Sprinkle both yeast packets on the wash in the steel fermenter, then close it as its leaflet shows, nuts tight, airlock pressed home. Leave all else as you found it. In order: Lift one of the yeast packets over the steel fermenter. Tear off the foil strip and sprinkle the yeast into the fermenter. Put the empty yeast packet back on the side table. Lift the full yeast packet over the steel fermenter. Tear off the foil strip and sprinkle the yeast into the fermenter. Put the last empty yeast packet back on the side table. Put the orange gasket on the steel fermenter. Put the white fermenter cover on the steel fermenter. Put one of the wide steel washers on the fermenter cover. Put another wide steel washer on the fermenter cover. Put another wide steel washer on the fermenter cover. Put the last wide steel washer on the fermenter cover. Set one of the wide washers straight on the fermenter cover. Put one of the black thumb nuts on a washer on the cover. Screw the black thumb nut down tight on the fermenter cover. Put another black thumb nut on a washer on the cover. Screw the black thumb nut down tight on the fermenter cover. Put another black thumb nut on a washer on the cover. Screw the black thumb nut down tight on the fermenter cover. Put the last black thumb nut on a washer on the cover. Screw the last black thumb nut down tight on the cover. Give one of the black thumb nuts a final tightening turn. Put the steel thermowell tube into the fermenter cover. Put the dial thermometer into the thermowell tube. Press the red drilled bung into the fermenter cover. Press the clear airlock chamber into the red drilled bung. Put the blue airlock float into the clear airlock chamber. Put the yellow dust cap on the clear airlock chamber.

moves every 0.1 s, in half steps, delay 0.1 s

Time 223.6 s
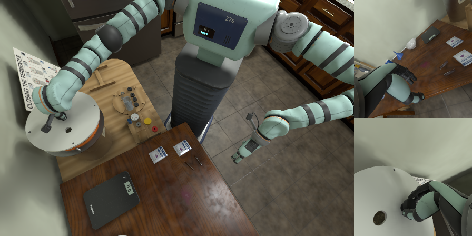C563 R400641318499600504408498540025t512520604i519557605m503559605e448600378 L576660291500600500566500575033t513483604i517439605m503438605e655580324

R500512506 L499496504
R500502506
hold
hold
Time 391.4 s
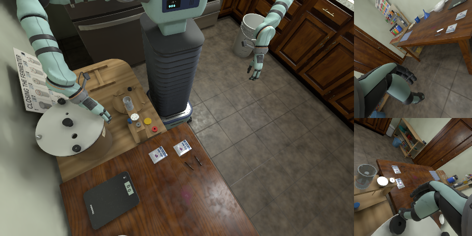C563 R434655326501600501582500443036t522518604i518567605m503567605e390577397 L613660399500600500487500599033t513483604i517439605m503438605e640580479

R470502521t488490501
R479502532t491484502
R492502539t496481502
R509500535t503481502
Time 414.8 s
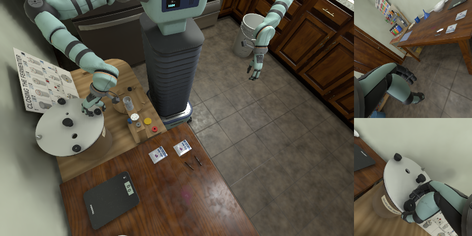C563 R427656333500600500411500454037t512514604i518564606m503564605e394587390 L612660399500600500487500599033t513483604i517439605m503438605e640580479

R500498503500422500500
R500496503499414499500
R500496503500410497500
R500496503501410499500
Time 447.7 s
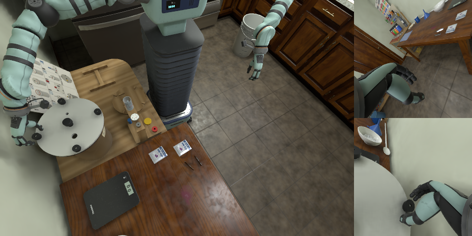C563 R375656303500600500471500404044t512510604i518566605m503567605e391591395 L612660399500600500487500599033t513483604i517439605m503438605e640580479

hold
R502500504500466500500t500503500i500498500m500497500
R499502504500432500500t500503500m500499500
R497500503500422500500t500508499i499495499m500497499
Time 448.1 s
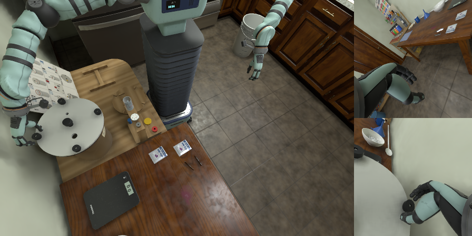C563 R375656303500600501481501402041t513512604i518566605m503566605e391593395 L612660399500600500487500599033t513483604i517439605m503438605e640580479

R499500501500426500500t500501500i500499500m500499500
R503500503500452500500t500505500i500497500m500497500
R504498504499482501500t500498501i500501501m500500501
Rt500498500
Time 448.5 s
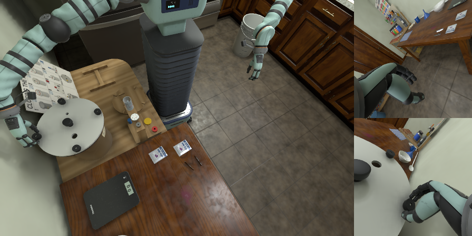C563 R374657303501600501530501405034t513517604i518563605m503564605e398601388 L612660399500600500487500599033t513483604i517439605m503438605e640580479

R500494506t500497500m500501500
Ri500501500
Rt500503500i500496500m500496500
Rt500505500i500494500m500495500
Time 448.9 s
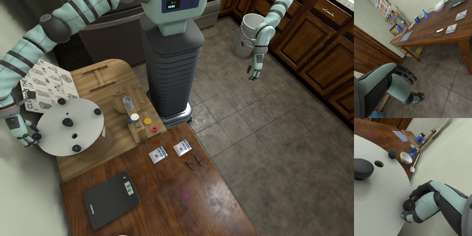C563 R375656303500600500532500405036t513515604i518564606m503564605e398601388 L612660399500600500487500599033t513483604i517439605m503438605e640580479

Rt500505500i500494500m500495500
Rt500505500i500494500m500495500
Rt500504500i500494500m500495500
Rt500499500i500494500m500495500
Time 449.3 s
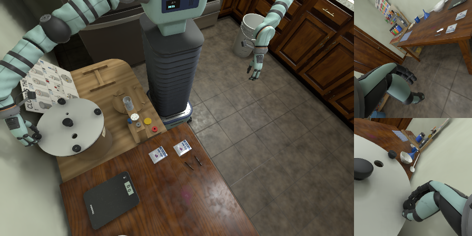C563 R375657303500600500531500405025t513520605i518557606m503558605e398601388 L612660399500600500487500599033t513483604i517439605m503438605e640580479

Ri500499500m500495500
Rt500502500i500496499m500499500
Rt502521494i499485494m500494497
Rt504537484i499474488m501488494
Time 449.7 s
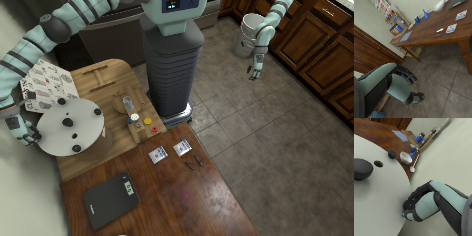C563 R375657303500600500531500405023t513519605i518555606m503554606e398601388 L612660399500600500487500599033t513483604i517439605m503438605e640580479

Rt504536484
Rt504537482i499474487m501488494
Rt504540478i499471485m500486493
Rt505543475i499469483m500484493
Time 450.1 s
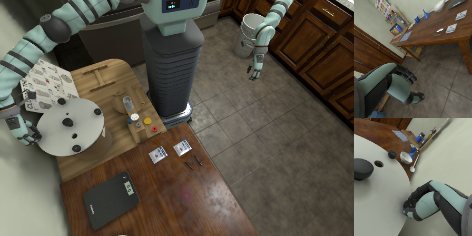C563 R375657303500600500531500405018t514523604i518553605m504553605e398602388 L612660399500600500487500599033t513483604i517439605m503438605e640580479

Rt505544473i498468482m500484492
R499494501500504500500
R497494503500520500500
R496494502500542500500
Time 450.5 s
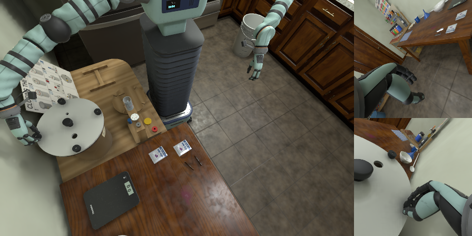C563 R375657303500600501528501404017t514523604i518553605m501552604e398602388 L612660399500600500487500599033t513483604i517439605m503438605e640580479

R496494502500568500500
R497494503500586500500
R497496503500594500500
R497496503499594501500
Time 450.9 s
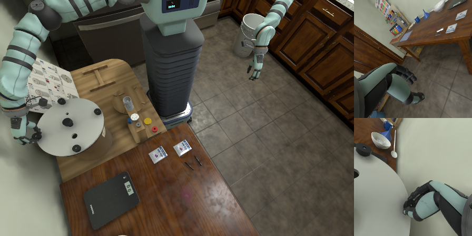C563 R375657303501600502476502403017t513523604i518553605m501553605e391594395 L612660399500600500487500599033t513483604i517439605m503438605e640580479

R496496504499598501500
R495496506499598501500
R495494506499584501500
R496494507500562503500
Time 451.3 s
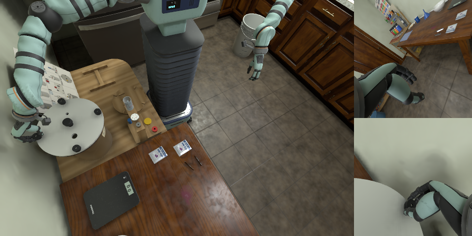C563 R375657302501600500415501448017t510523604i518552605m501554605e396593388 L612660398500600500487500599033t513483604i517439605m503438605e640580479

R496494507501536501500
hold
R496494510
Ri498471483m503482491
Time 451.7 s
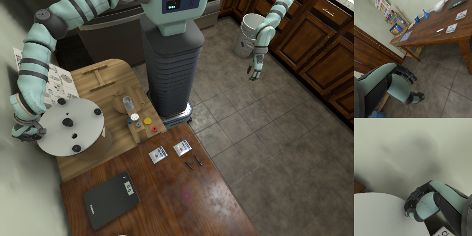C563 R375657302501600500408501462017t508523604i519551605m501554605e399595385 L612660399500600500487500599033t513483604i517439605m503438605e640579479

R496494510500504500500
R498494509500520500500
R499494507501540501500
R499494507501552501500
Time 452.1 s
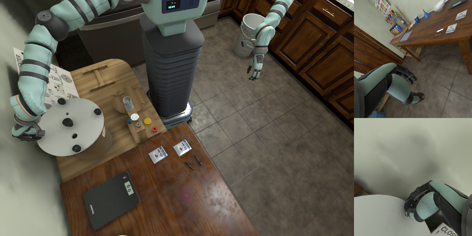C563 R375657302501600500404501472016t507523603i519551605m499552604e400595384 L612660399500600500487500599033t513483604i517439605m503438605e640579479

R499494507501554501500t514543473i497470483
R499494510501536501500
R501494511500516500500
Rt518543473i497472483
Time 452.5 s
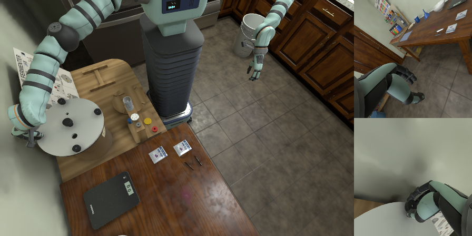C563 R374657302501600500400501502014t503524603i519549605m499553604e410599376 L612660398500600500487499599033t513483604i517439605m503438605e640579479

hold
Rt517541477i497475485
Rt507518495i498489496m502494498
Rt499500500i500501500m500501500
Rt499499500
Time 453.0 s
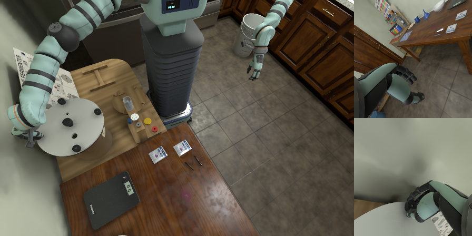C563 R374657302501600499400501503015t504524603i520550605m499553604e410599376 L612660399500600500487500599033t513483604i517439605m503438605e640579479

R500494508t500499500i500501500m499502500
Rt500498500i499501500m499502500
Rt501496500i499504500m499504500
Rt505491500i499511500m501510500
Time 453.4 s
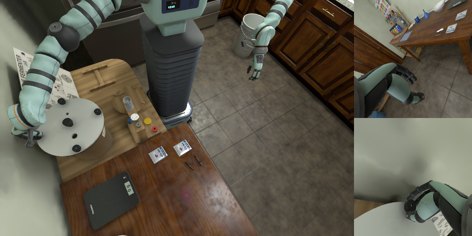C563 R374657302501600500400501503021t503521603i520553605m498556605e410599376 L612660399500600500487500599033t513483604i517439605m503438605e640580479

Rt507493500i498513499m503508500
Rt507496501i498509500m504505501
Ri498503500
Rt503501501m503500501
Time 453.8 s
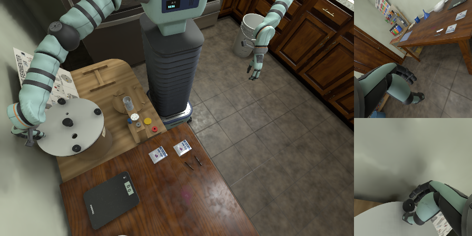C563 R374656303501600500400501503038t509514604i519565605m501564605e410599376 L612660399500600500487500599033t513483604i517439605m503438605e640580479

R501498501500498500500m502500500
R500498503500482500500i500499500
R502496504500462500500
R500494506500436500500e438472552
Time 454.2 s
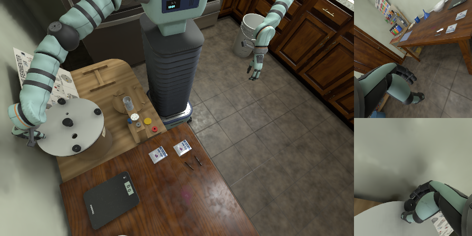C563 R374657303501600500400501497037t512514605i517565605m503564605e409599377 L612660399500600500487500599033t513483604i517439605m503438605e640580479

R500496503499412499500
R502496504500400497500
R503496503500398500500
R501496501499402499500
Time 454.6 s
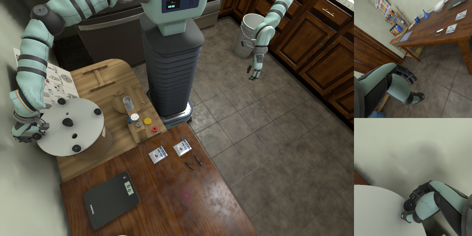C563 R375657303500600501425501434037t512514605i518564605m504564605e393591391 L612660399500600500487500599033t513483604i517439605m503438605e640580479

R501494501499406499500
R500494500499406499500
R500494500499408499500
R499494501499416499500
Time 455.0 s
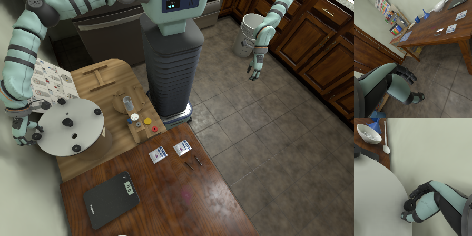C563 R375657303500600502479502402037t512514605i518564605m504564605e391593395 L612660399500600500487500599033t513483604i517439605m503438605e640580479

R499496501499432499500
R502498504497454500500
R504498504499478501500
hold
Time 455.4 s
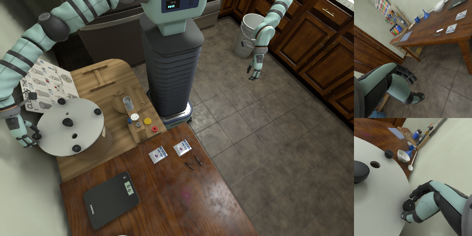C563 R375657303501600500529500404037t512514605i518564605m504564605e397601389 L612660399500600500487500599033t513483604i517439605m503438605e640580479

hold
hold
Rt500505500i500495500m500495500
hold
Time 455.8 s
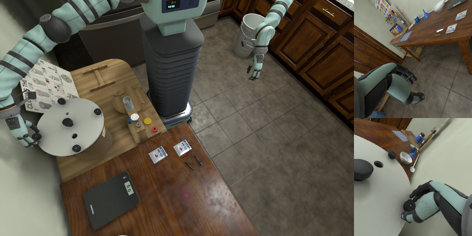C563 R375657303500600500531500405037t512514605i518564605m504564605e398601388 L612660399500600500487500599033t513483604i517439605m503438605e640580479

Rt500505500i500495500m500495500
Rt500505500i500495500m500495500
Rt500505500i500495500m500495500
Rt500500499i500495500m500495500
